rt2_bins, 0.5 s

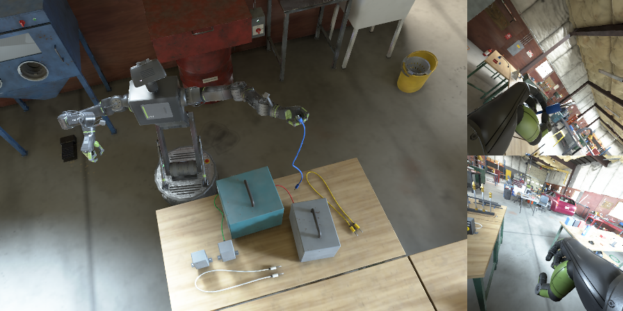R 402 -303 366, 34 24 -91, 91 -34 25, 16, tips 17 25 106, 17 68 107, 6 44 74, -10 40 66, -21 39 59. L 534 743 695, 95 29 13, 31 -94 -15, 0, tips 16 -36 106, 21 -54 108, 6 -45 62, -10 -43 55, -22 -42 51. Base. Camera 1454 440 2040, -51 -1 -86, 8 100 -6

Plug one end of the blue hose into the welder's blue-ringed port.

0 128 130 128 128 128 128 213 128 128 128 128 128 128 128 128 128 128 128 128 128 128 128 128 131 127 128 128 128 254 128 126 127 128 130 127 128 128 128 128 128 128 128 128 128 128 128 128
